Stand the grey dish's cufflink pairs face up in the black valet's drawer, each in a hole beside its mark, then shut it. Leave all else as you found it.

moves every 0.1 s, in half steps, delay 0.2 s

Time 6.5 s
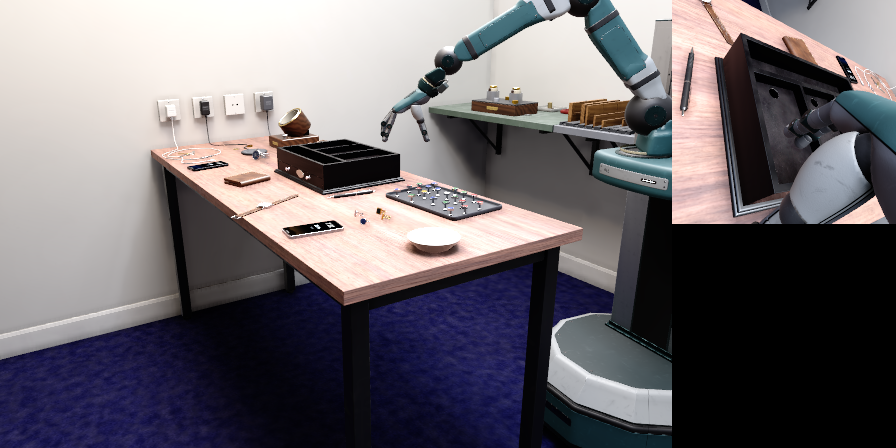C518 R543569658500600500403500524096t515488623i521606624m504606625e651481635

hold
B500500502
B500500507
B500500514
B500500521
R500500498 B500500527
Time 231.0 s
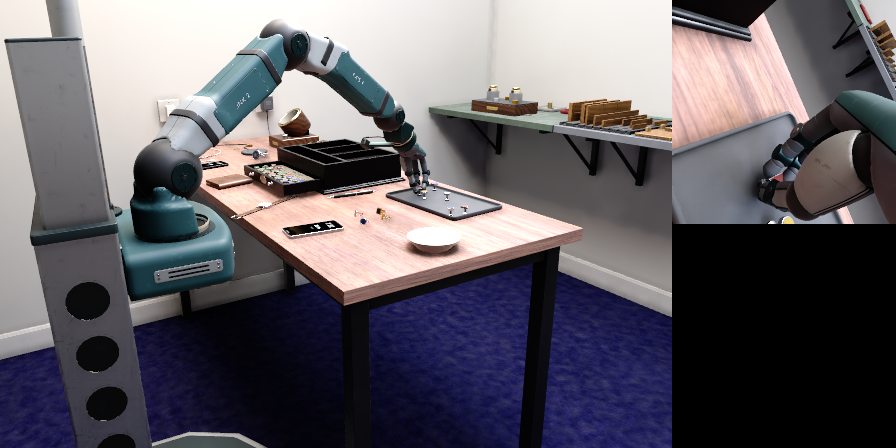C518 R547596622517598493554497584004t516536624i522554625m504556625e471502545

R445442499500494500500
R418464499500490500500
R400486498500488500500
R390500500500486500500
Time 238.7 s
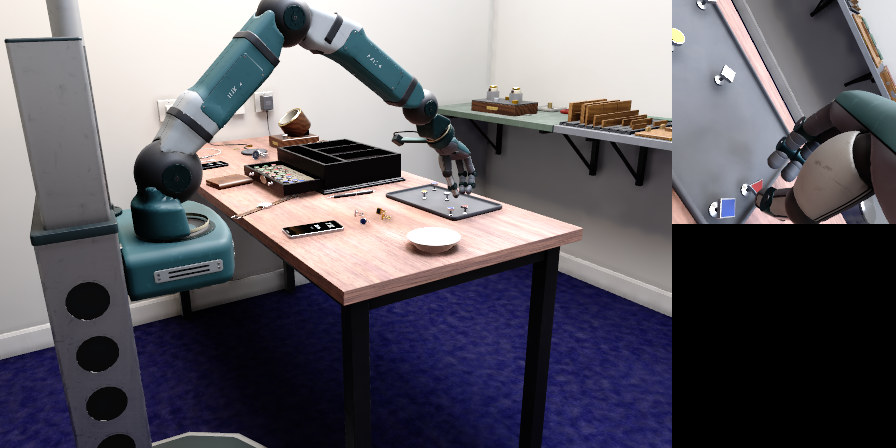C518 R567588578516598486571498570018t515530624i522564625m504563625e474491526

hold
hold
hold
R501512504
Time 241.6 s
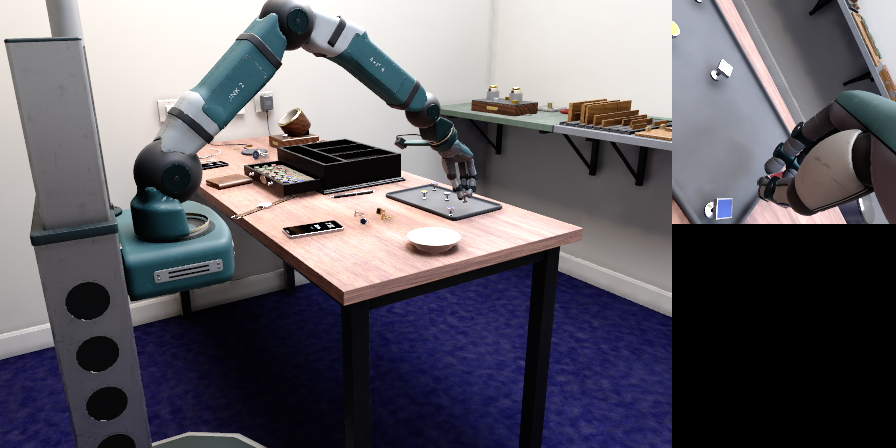C518 R567587579517598486571498571003t516538625i521557625m504554626e473491526

R401500547500484502500m500497499
R401502547500484502500
R401500547500484502500t499507498
R400500547500482502500t500508498i499495498m501496498
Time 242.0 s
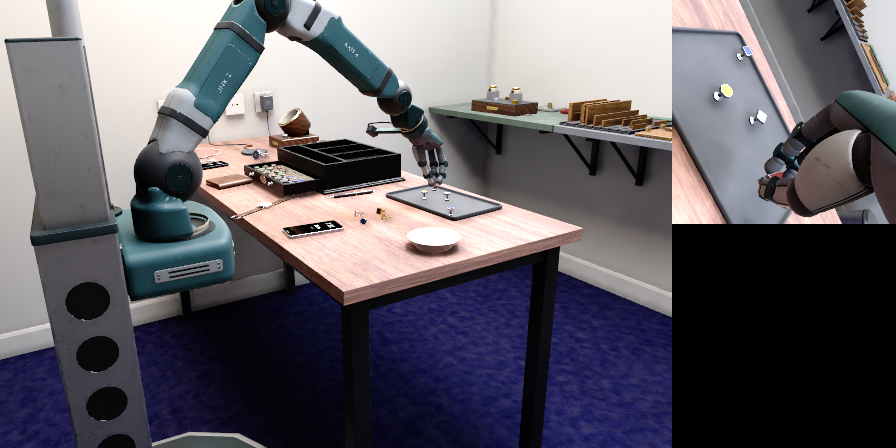C518 R549582587518598488564498577003t516538625i521557626m504554626e463483526

R398500548500482502500
R398500548500482502500
R398500550502480502500m500496498
R398500550502480502500
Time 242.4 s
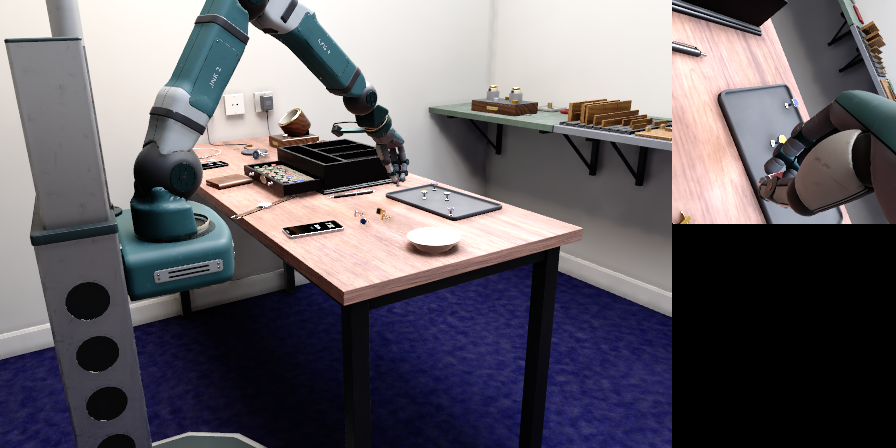C518 R528582597519598491553498585002t516538625i521557625m504554626e453479526

R398500548500480502500
R400498547500480502500
R398500548500478502500
R398500550500478502500
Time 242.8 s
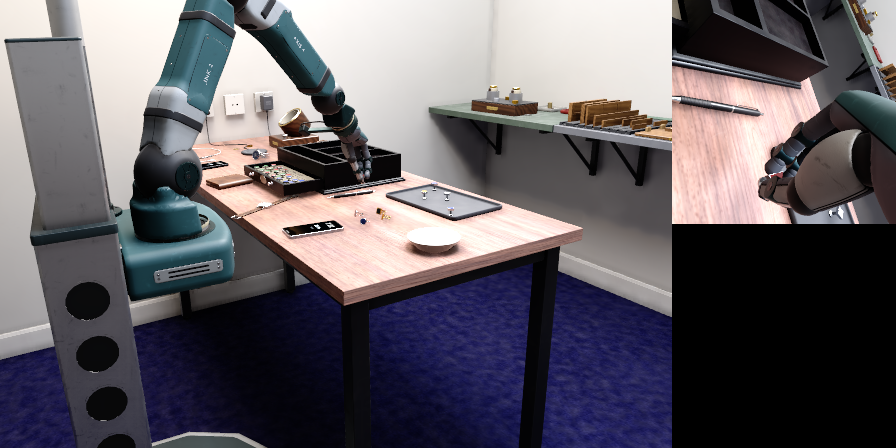C518 R507582607520598494540497592002t516538625i521557625m504553626e445476527

R399500554500478502500
R404500559500480502500
R412500569500480502500
R423500581500482502500
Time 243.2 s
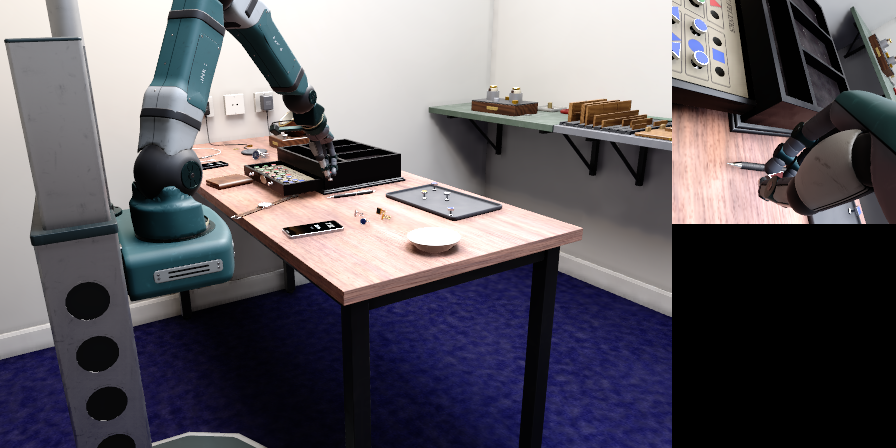C518 R486582617520598498525497597002t516538625i521557625m504553626e439475529

R435500591502484502500
R445500597502486502500
R451500600500488502500
R453502600500488502500
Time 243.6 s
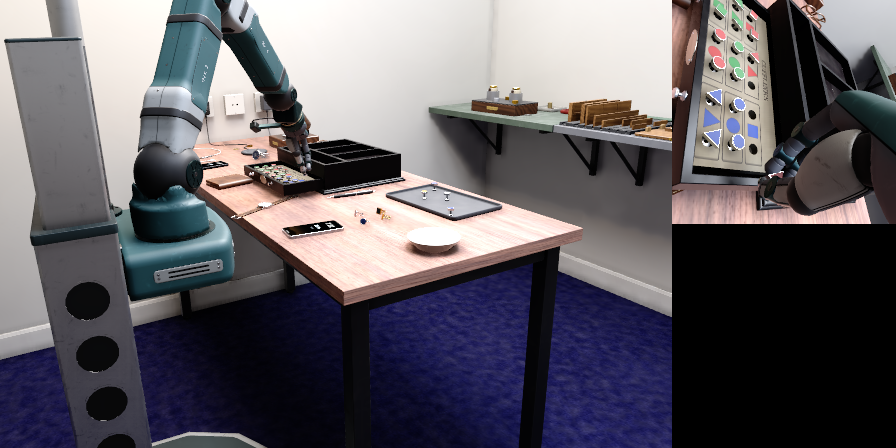C518 R470582634519598500511497599002t516538625i521557625m504553626e436479537

R460508594502490502500
R470514582502492500500
R486524552502496500500t499508498
R501530524
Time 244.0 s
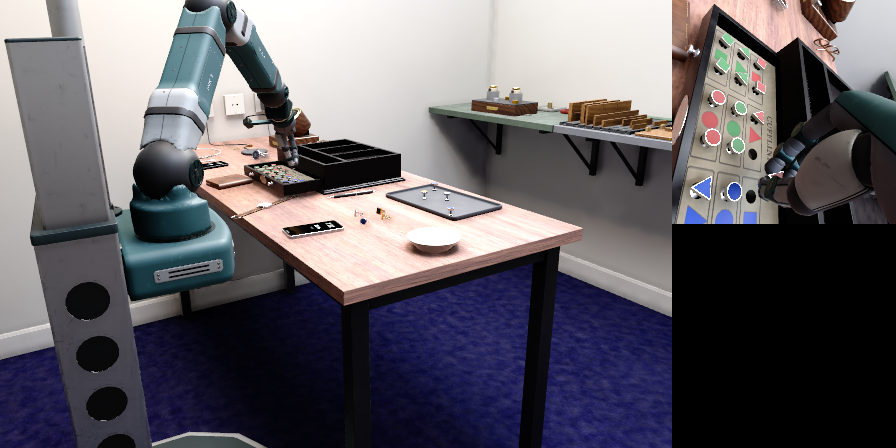C518 R461582655518598502503498600002t516538625i521557625m504553626e435487550

R506520507t498507498i500496499m500497499
Rt498506498i500497499
hold
R500500498
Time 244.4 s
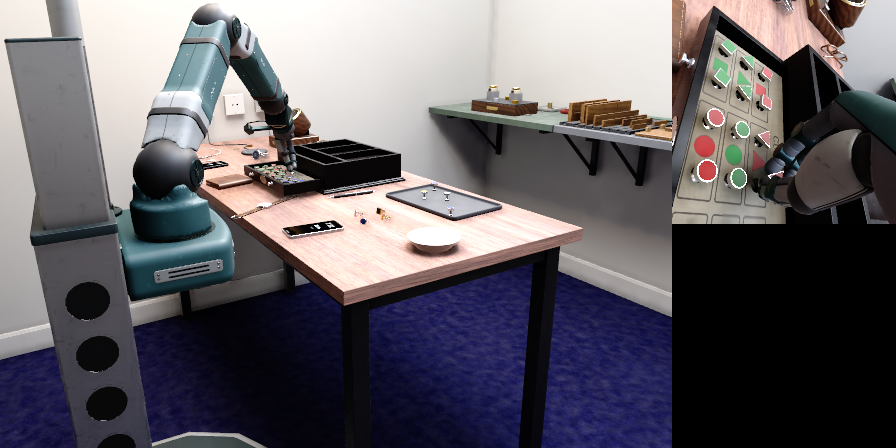C518 R460588662518598503501497600002t515538625i521557625m504553626e436493557

Rt500506498
hold
hold
R500504498
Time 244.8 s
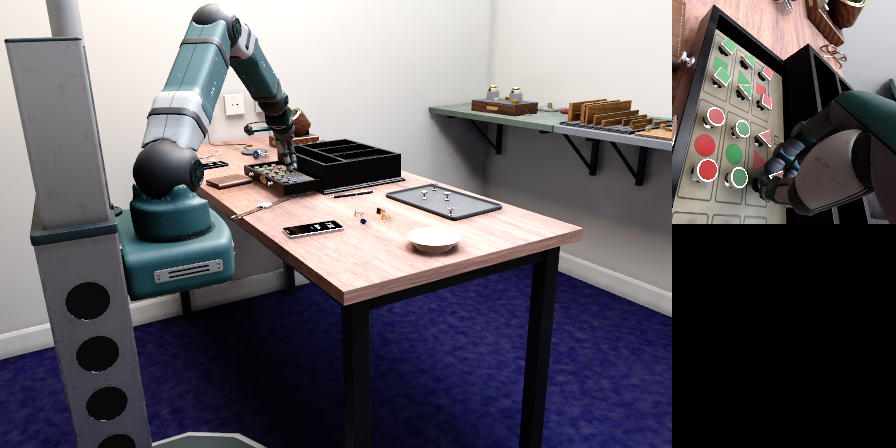C518 R460588662518598503501497600002t515538625i521557625m503554626e436493557

R498508498
R498510498
R498508498m501496498
R500506500
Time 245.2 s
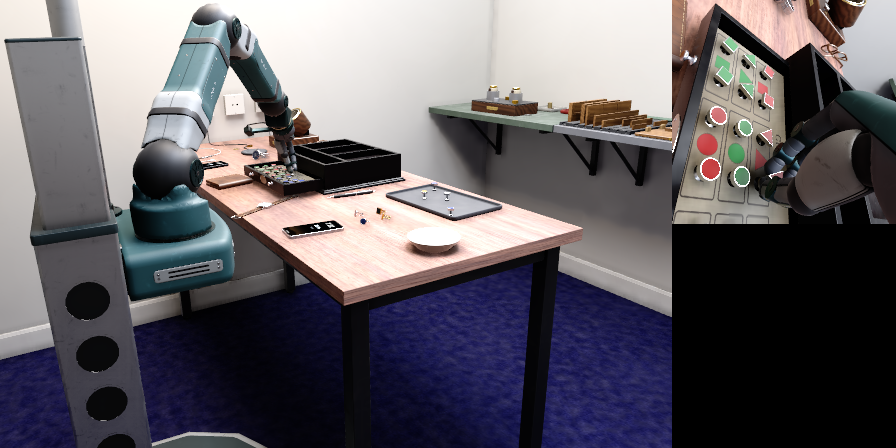C518 R460589662518598503501497600002t515538625i521557625m503554626e436493557

R500502500
hold
hold
R500504500
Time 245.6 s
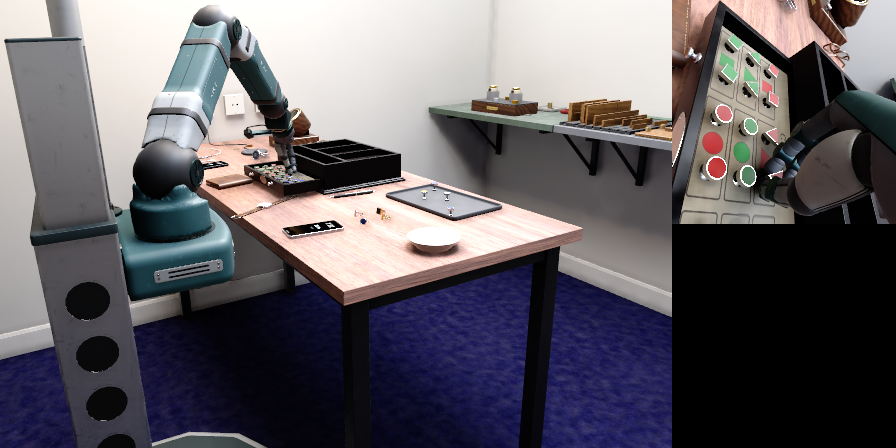C518 R460590662518598503501497600002t515538625i521557625m504554626e436494557

R500508500t499505498i500497499m500497498
Rt500502500i500499500m500499500
Rt500499500i500501500m500501500
Rt500497500i500504500m500503500
Rt500495500i500505500m500505500
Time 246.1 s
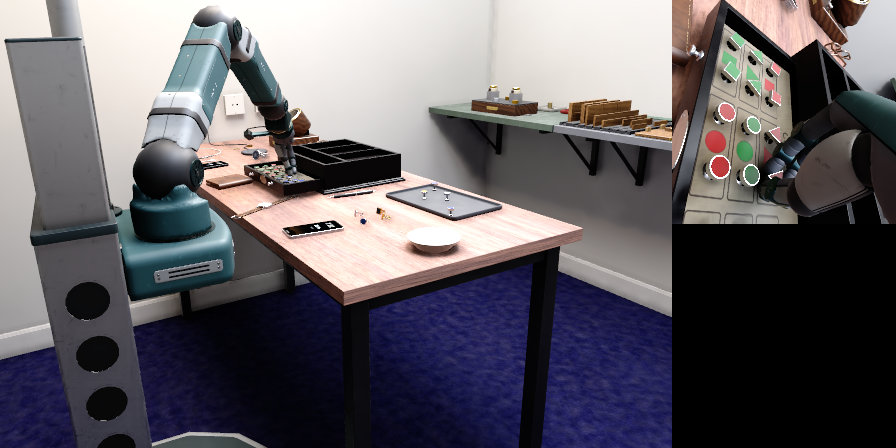C518 R460591662518598503501497600003t515537625i522557625m504554626e436494558

Rt500494499i500506499m500508499
Rt500497500i500503500
Ri500499500m500503499
R500496498t500495500i499503500m500505500
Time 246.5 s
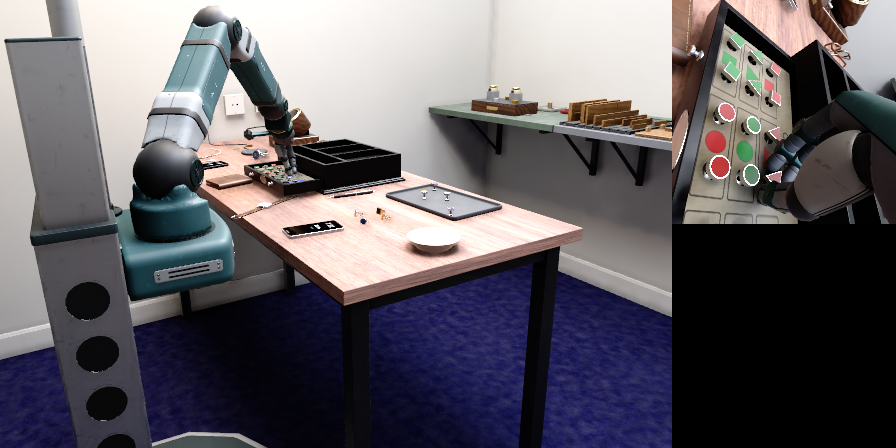C518 R460591662518598503501497600013t515533625i522562625m504559626e436494558

R497478495
R497460484
R511466455500506502500
R529484423501512504500
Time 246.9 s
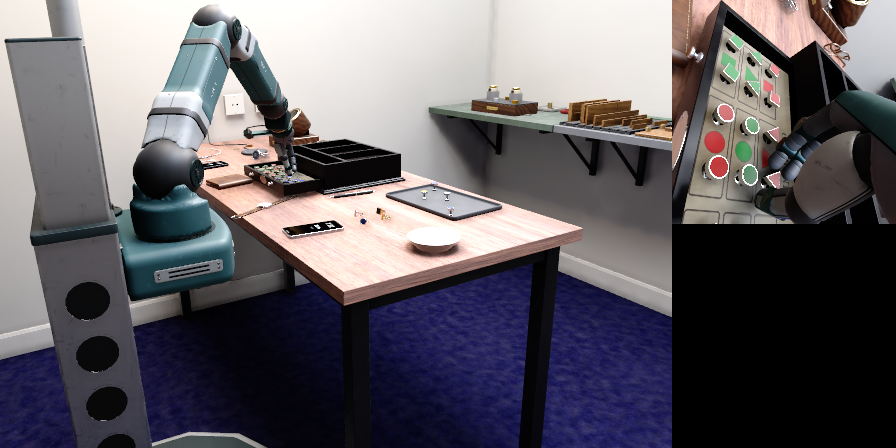C518 R459589661518598503501497600022t515529625i521565625m504565625e436493557

R540496406501514504500
R541498404501516504500
R546500405499518504500
R552500407498518502500
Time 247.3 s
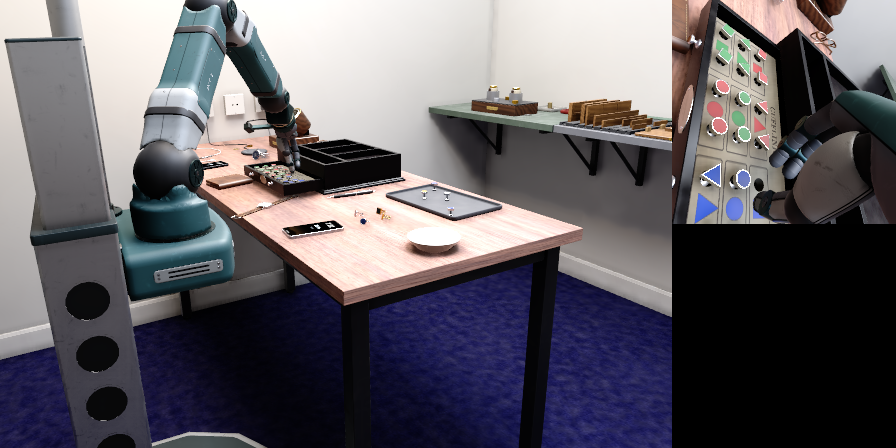C518 R464585647517599503508496600024t515527624i521566625m504567625e436484546

R568500423500522502500
R584500442501524504500
R598502469501524504500
R606500490501524504500
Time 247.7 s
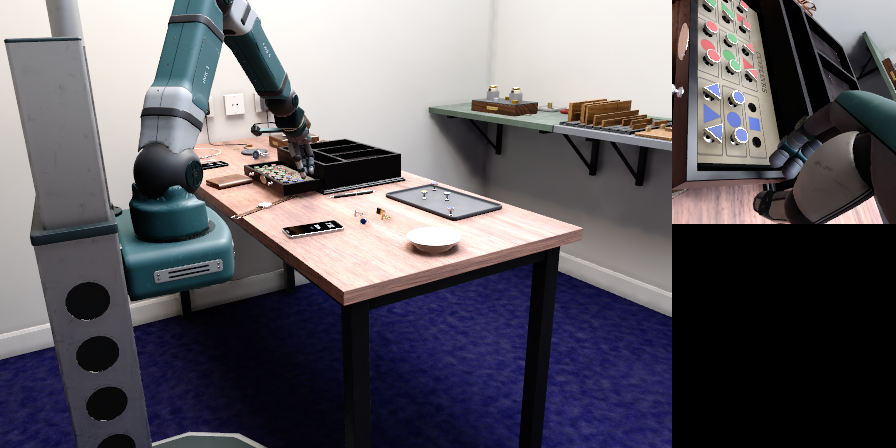C518 R475585628514599502523495597024t515527624i521566625m504567625e438478536

R609500504500522502500
R610502508500520502500
R610502510500518502500
R609500512502518502500
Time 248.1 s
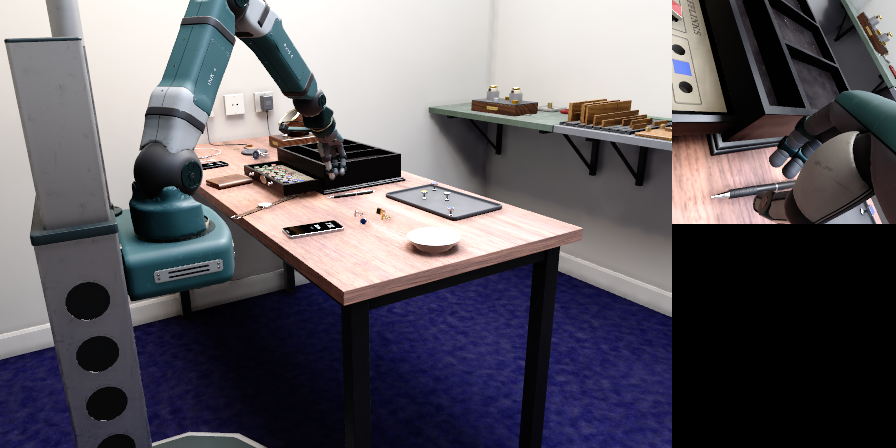C518 R495585625512599500539496592024t515527624i521566625m504567625e445481537

R609500512502518502500
R606500511502518502500
R606500511504516501500
R606500511504516499500
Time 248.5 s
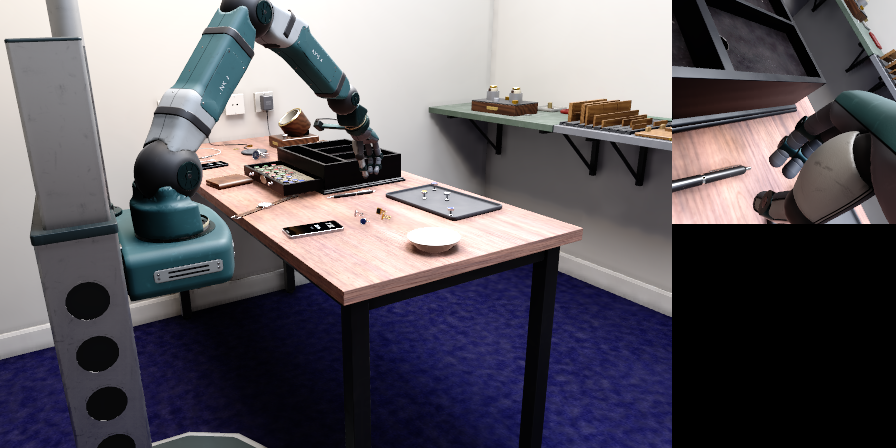C518 R518585628509600499552496585024t515527624i521566625m504567625e456488542

R606500511502514502500
R604500511502514502500
R600506512504514501500
R590512510504512499500
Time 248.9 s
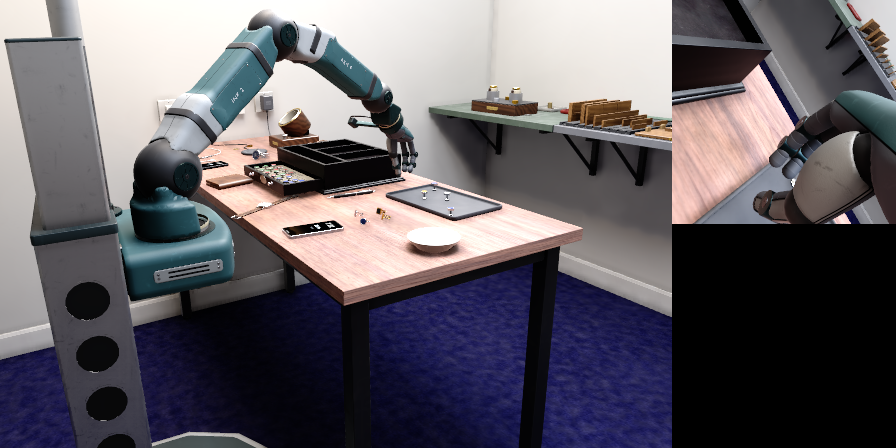C518 R541585630508600499562496579024t515527624i521566625m504567625e467499546

R558522506502506500500
R525528503
R508520498
R504508499502502500500
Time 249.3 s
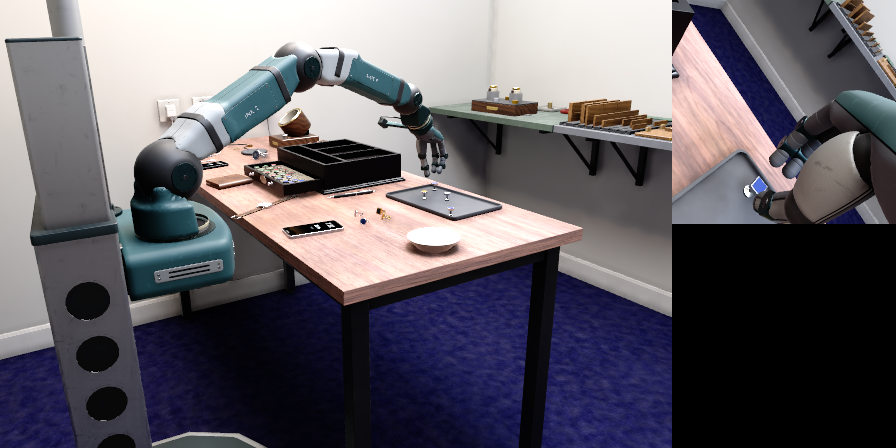C518 R559588633506600500568496573024t515527624i521566625m504567625e477514550

hold
R500500500500500500500
hold
hold
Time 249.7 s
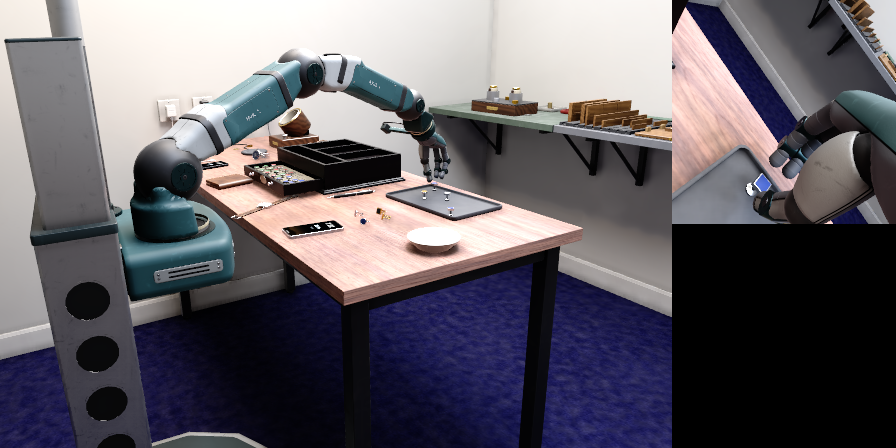C518 R560591633506600501569495573024t515527624i521566625m504567625e477516550

R502512502
R505522505
R503524504
R500518502
R500510500
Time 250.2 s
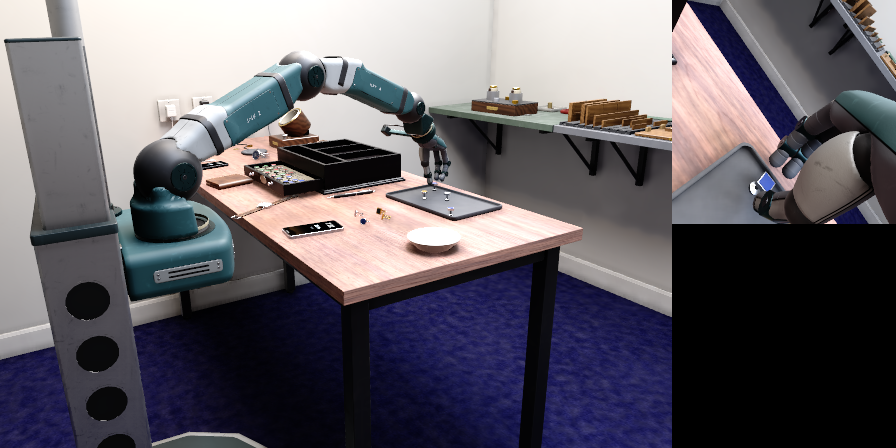C518 R560593633506600500568495573024t515527624i521566625m504567625e478518551

hold
hold
R500500498t500506500i500497500m500495500
hold
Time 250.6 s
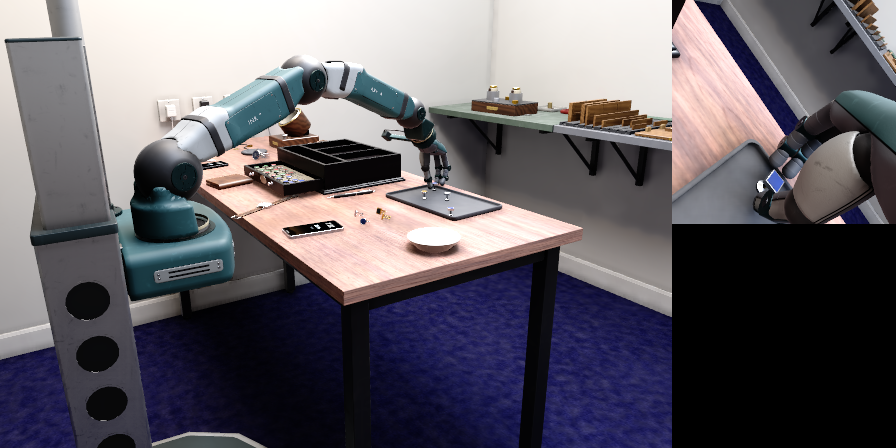C518 R560595633507600501568495573024t515527624i521566625m504567625e479519551

R500500500i500496500m500495500
Rt500505500i500496500m500495500
Rt500504500m500495500
Rt500502500i500496500m500495500
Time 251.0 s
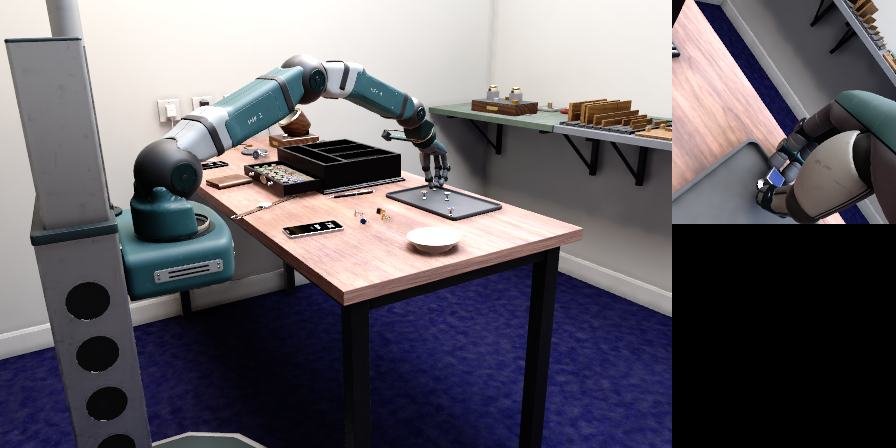C518 R560596633507600501568495573014t515533624i521563625m504561625e478519551

Rt500503499i500499500m500499499
hold
hold
hold
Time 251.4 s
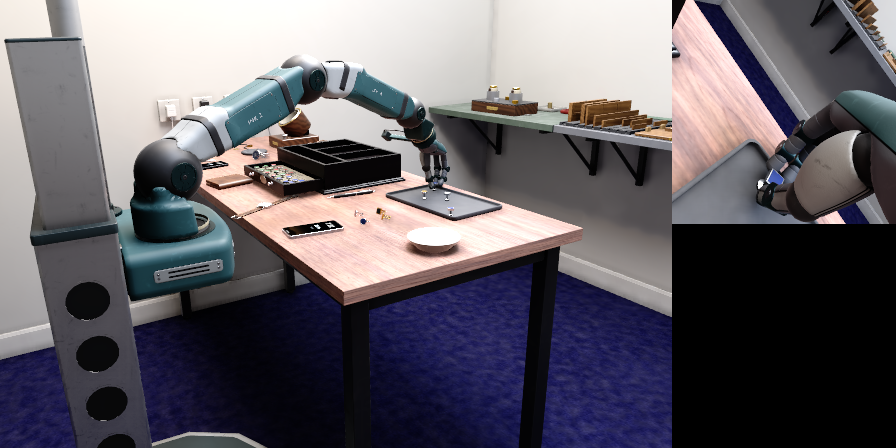C518 R560595633507600501568495573012t515533625i521561625m504559626e478519551

hold
R500470500t500506498i500497499m501498499
R496442499
R471432496502496498500t500507498i500496498m501497499
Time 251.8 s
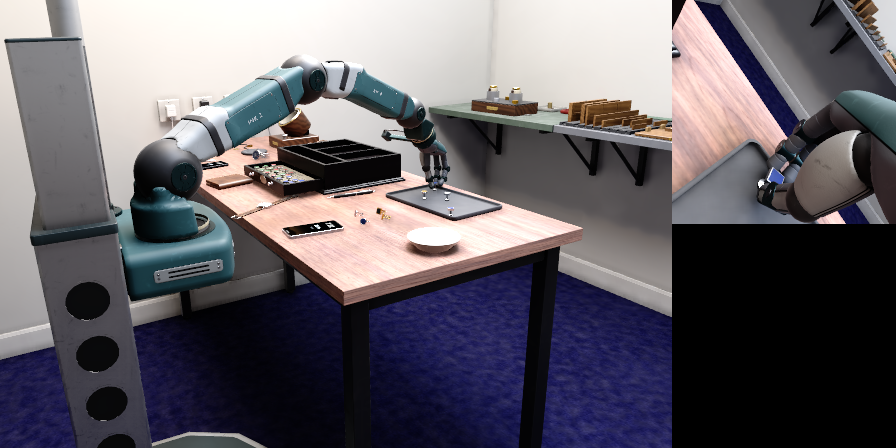C518 R560595633506600500568495573011t515534624i521561625m504559625e478519551

R441444492500494498500i500496499
R414464487500490498500m500497499
R397488487502488498500
R390498484501486496500
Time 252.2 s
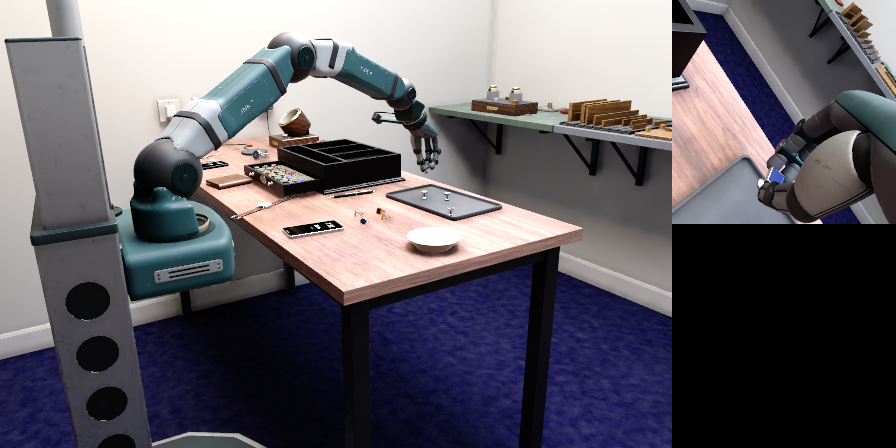C518 R552582632508600501566494575010t515535624i521561625m505559625e473508548

R388500484500486498500
R387500487500486498500
R387502487502484498500
R387502487500484498500
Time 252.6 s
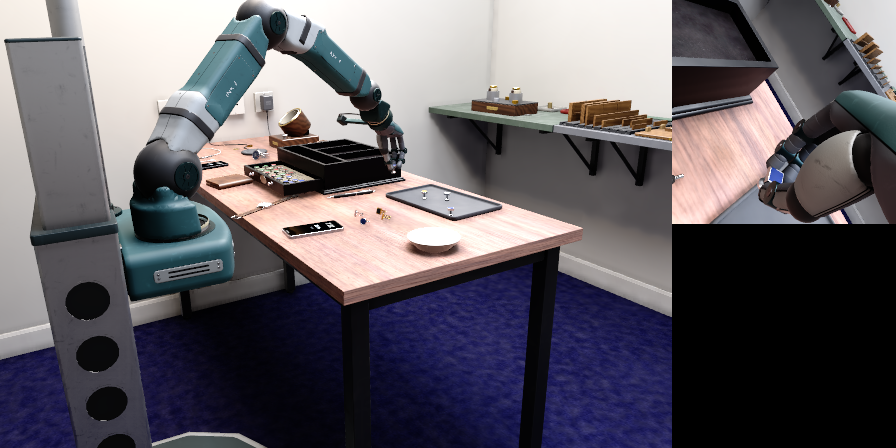C518 R529582629511599503558491581009t515536624i521561625m504558625e461492543

R387500487500482498500t502505499m500499500
R387500487502482498500
R385500487502482498500
R386500491502480498500
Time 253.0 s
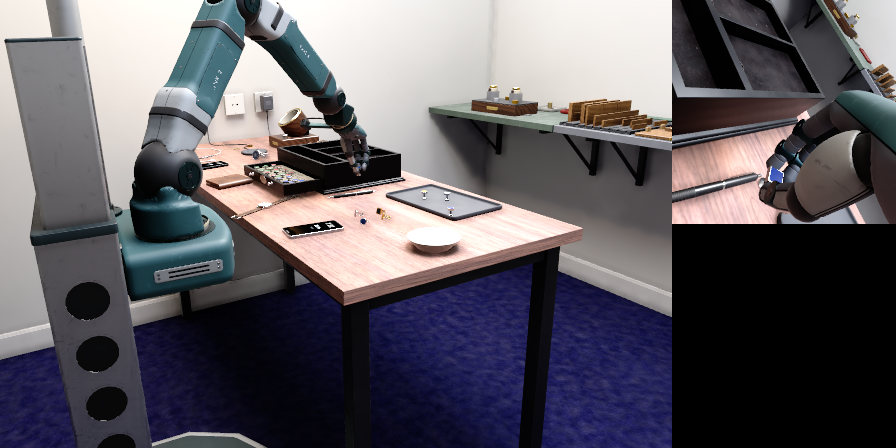C518 R505582626513599506547489588009t515536624i521561625m504558625e449482537

R388500501502478498500
R395500526502478498500
R405500552502476498500
R423502579502478498500
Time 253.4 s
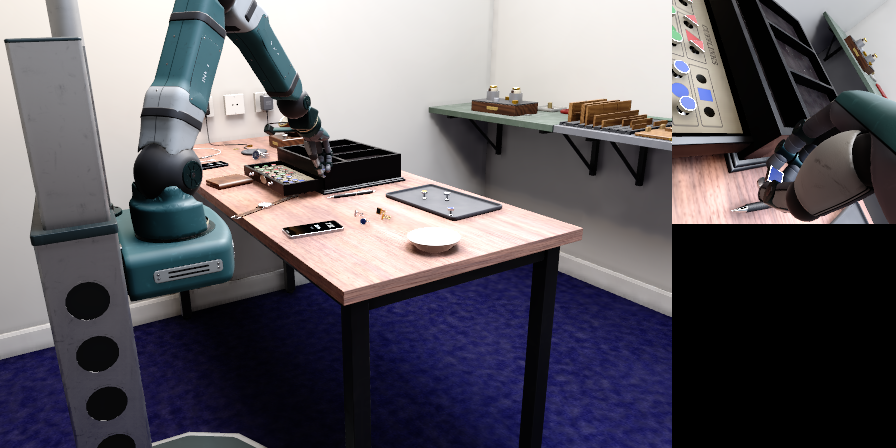C518 R482582625515598510533486593009t515536624i521561625m504558625e440476532

R440502594502482498500
R457508597502486500500
R467514588504488499500
R486524558
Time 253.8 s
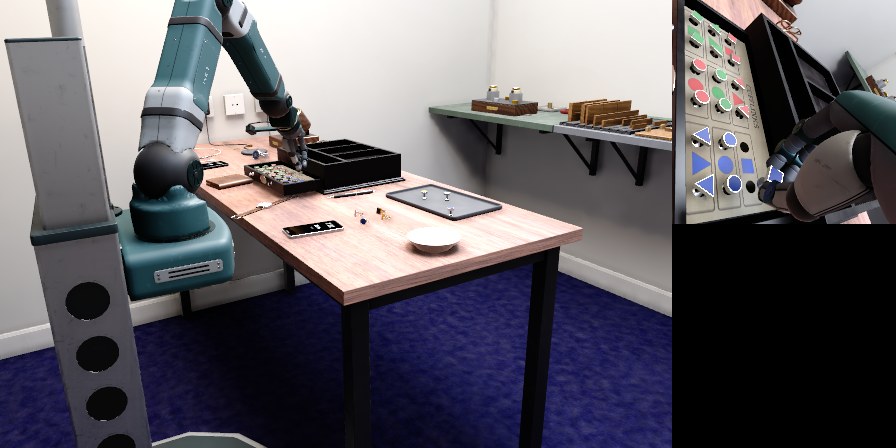C518 R467582642515598513518485597009t515536624i521561625m504558625e436479539

R501530526502498500500
R506522509
hold
R500502500
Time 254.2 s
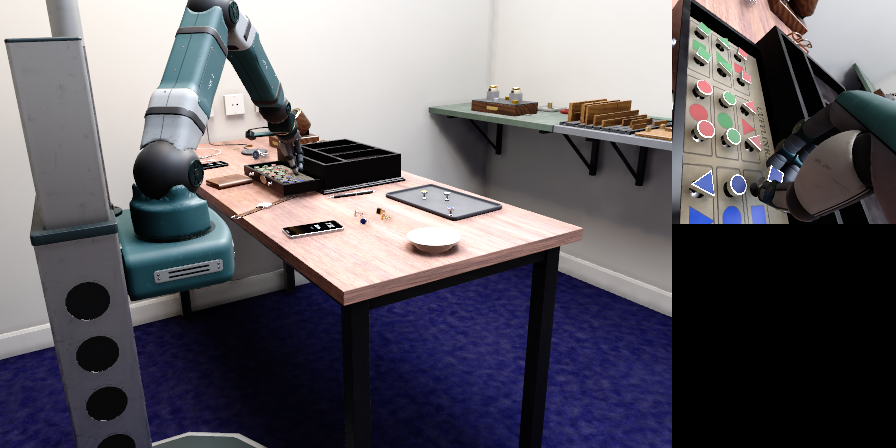C518 R465587652515598514514484598009t515536624i521561625m504558625e437486548

hold
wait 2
R502504498
R501508496t502505498i499495498
R500510498
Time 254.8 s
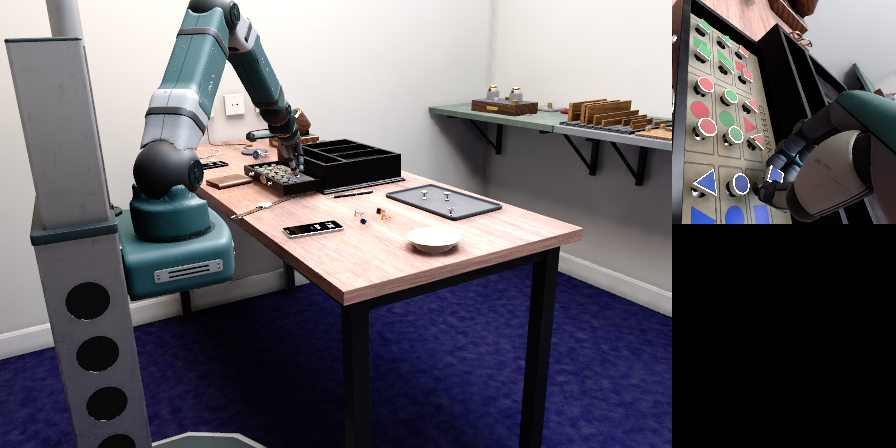C518 R465588652515598514514484598009t515536624i521561625m504558625e437487549

R500508498
hold
R500502500
hold
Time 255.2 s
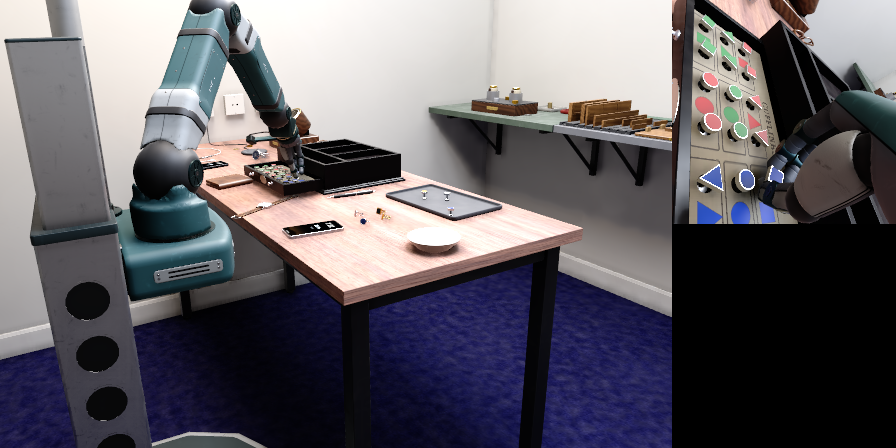C518 R465590652515598514514483598009t516535624i521560625m504557625e437487550

R500500500
hold
R500504500
R500508500t501504499i500496499m500501500
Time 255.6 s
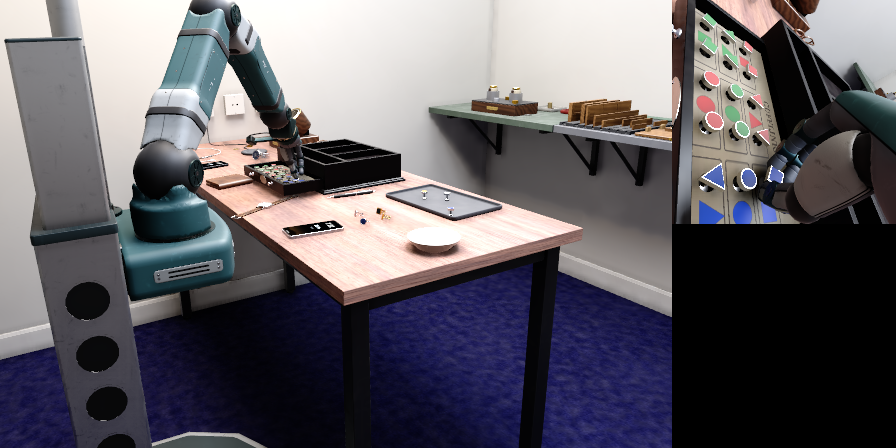C518 R465590652515598514514484598009t516535624i520561625m504557625e437487550

Rt500501500i500499500m500501500
R500504498t500499500i500501500
Rt500496500i500503500m500503500
hold
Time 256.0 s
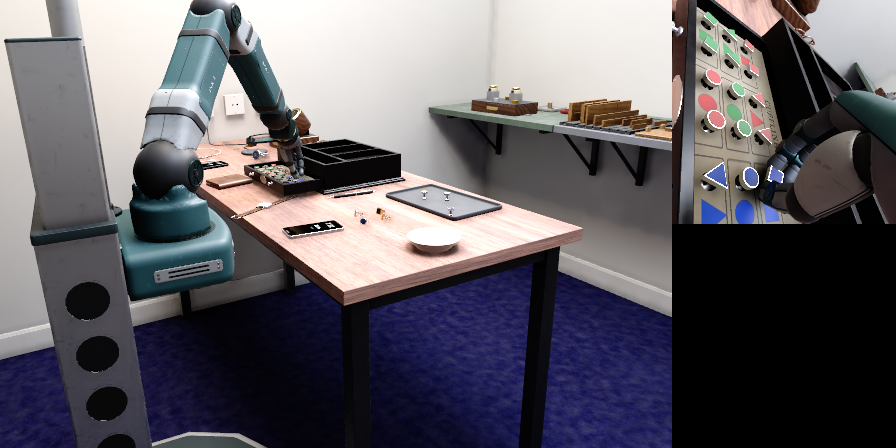C518 R465591652515598514514483598009t516535624i521561625m504558625e437488550

hold
R500498498t500492501i500504500m500507500
R497478495t500490501
R497458484500500500500t500489501i500502500
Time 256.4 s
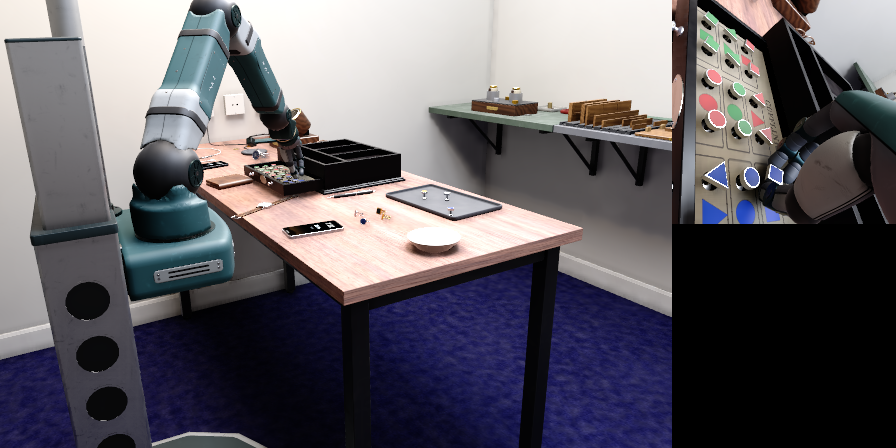C518 R465591652515598514514483598013t515535623i521564625m504561625e437488550

R510464451498504500500t500496500i500501500
R526484419498506498500
R537496404498508498500t500502500
R543500403496512499500
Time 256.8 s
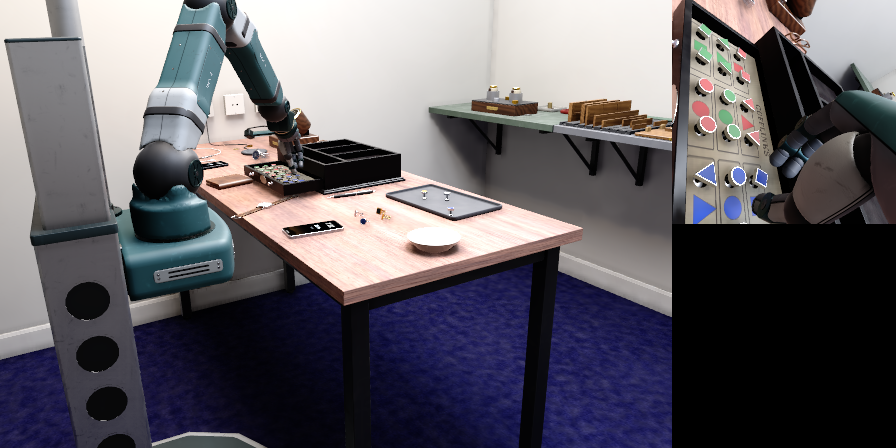C518 R465585647515598514515484598028t515524624i521567625m504567625e436483545

R554500407494514499500
R566500415493516497500
R581500426495518497500
R589502435496518499500
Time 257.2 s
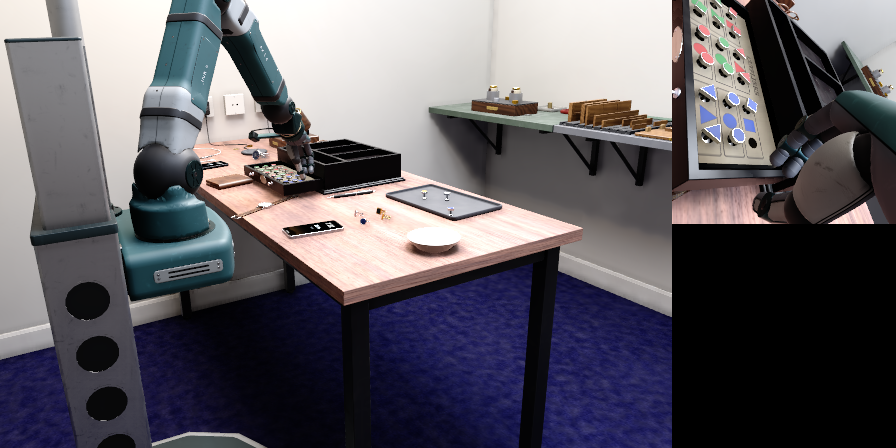C518 R474585627518598510523486596026t515526624i521568625m504567625e437477533

R594500442494520499500
R599500445494520499500
R601502444496520499500
R599500447496518499500
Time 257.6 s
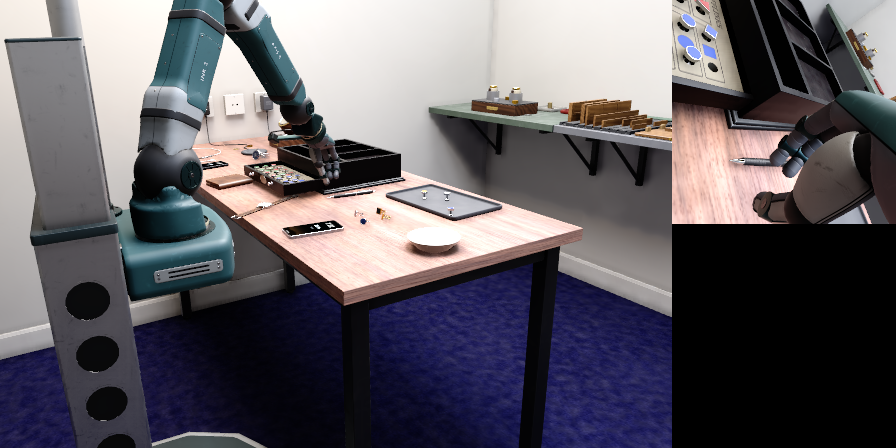C518 R491585612519598504536489593026t515526624i521568625m504567625e441475528

R599500447496518499500
R599500445496518499500
R599500445496518499500
R599500445496518499500
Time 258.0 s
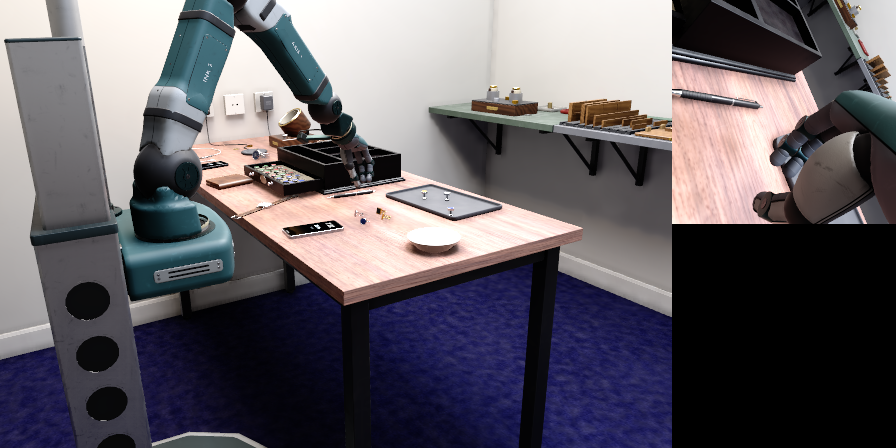C518 R512585601520598498548492587026t515526624i521568625m504567625e447476526

R599500445496518499500
R599500445496516499500
R597500445496516499500
R597500445496516501500
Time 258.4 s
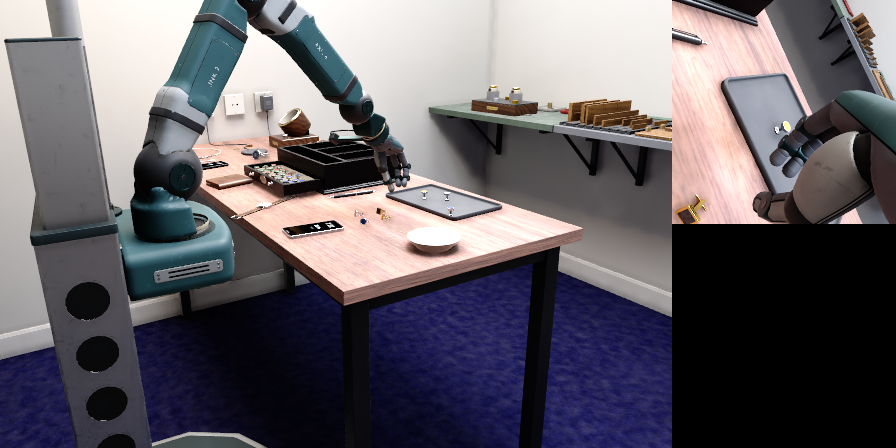C518 R532585590519598493560494580026t515526624i521568625m504567625e455479525

R593504446496514501500
R584512452496512501500
R556522466
R527530482500502498500
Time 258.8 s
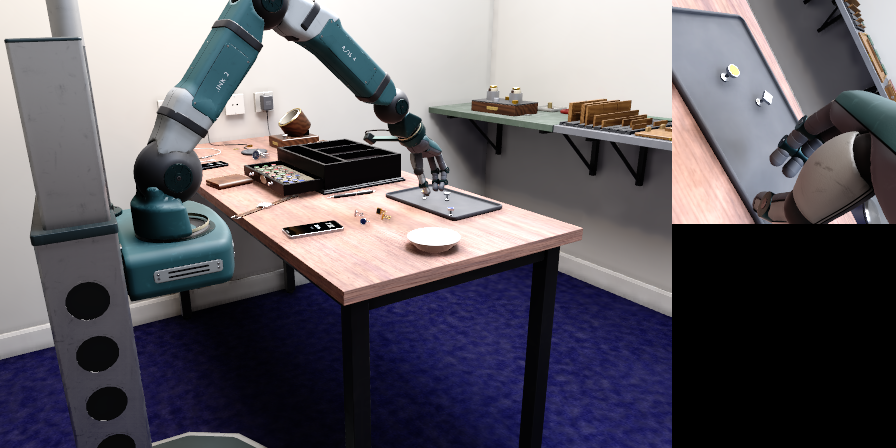C518 R552585579517598488568497573026t515526624i521568625m504567625e465483523

R507522492500500498500
R502510498
hold
hold
